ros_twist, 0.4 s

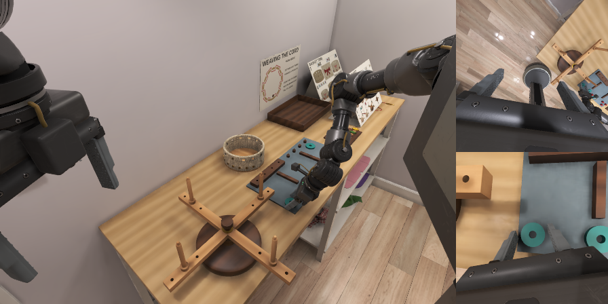R 355 -355 823, 49 -10 -86, -21 -98 0, 61. L 587 236 1352, 0 0 -100, 0 -100 0, 110. Camera 367 357 1552, 25 -78 -58, -96 -28 -5

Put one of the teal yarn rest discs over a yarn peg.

right_twist: {linear: {x: 0.000, y: 0.000, z: 0.000}, angular: {x: 0.00, y: 0.00, z: 0.00}}
right_gripper: {position: 0.036}
left_twist: {linear: {x: 0.000, y: 0.000, z: 0.000}, angular: {x: 0.00, y: 0.00, z: 0.00}}
left_gripper: {position: 0.110}
